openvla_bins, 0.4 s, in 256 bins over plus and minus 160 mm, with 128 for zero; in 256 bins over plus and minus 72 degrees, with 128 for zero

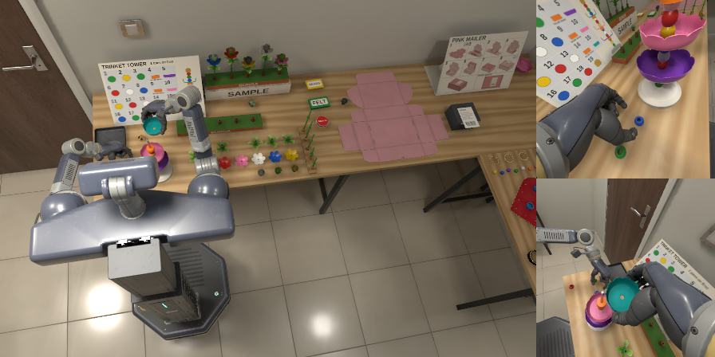R -432 -200 1540, -29 64 71, -81 -56 17, 69, tips 15 7 124, 21 92 126, 4 91 125, -12 87 122, -28 87 110. L -617 -73 1759, 27 60 76, -58 73 -37, 28, tips 15 -17 124, 15 -77 125, 6 -44 74, -10 -40 66, -21 -39 59. Base. Camera 1685, 8 -40 -91

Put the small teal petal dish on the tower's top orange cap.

112 151 119 128 128 128 144 128 128 128 128 128 128 128 128 128 128 128 128 128 128 128 128 128 128 128 128 128 75 128 128 128 128 128 128 128 128 128 128 128 128 128 128 128 128 128 128
